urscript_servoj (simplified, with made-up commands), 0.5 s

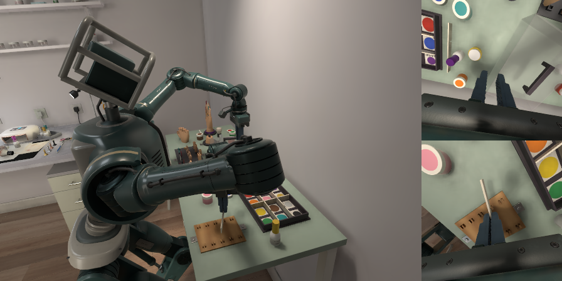R joints 113 35 -117 131 -84 68 24, 314 -111 65, 0 0 -100, 92 -39 0, 2. L joints 123 35 -123 91 -64 78 46, 496 197 161, 0 1 -100, -1 100 1, 18. Torso joints 293. Base. Camera 145 -714 596, 21 89 -41, 96 -26 -7
right: servoj([1.9753, 0.6032, -2.0428, 2.2878, -1.4639, 1.1788, 0.4176])
right: rq_move(251)
left: servoj([2.1479, 0.6132, -2.1499, 1.5968, -1.1105, 1.3658, 0.8091])
left: rq_move(214)
set_torso([0.293])
set_base([0.000, 0.000, 0.0000])

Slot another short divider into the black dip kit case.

right: servoj([1.9296, 0.4158, -1.9949, 1.8332, -1.3078, 1.2298, 0.7361])
right: rq_move(255)
left: servoj([2.1477, 0.6137, -2.1503, 1.5984, -1.1109, 1.3650, 0.8100])
set_base([0.000, 0.000, 0.0001])
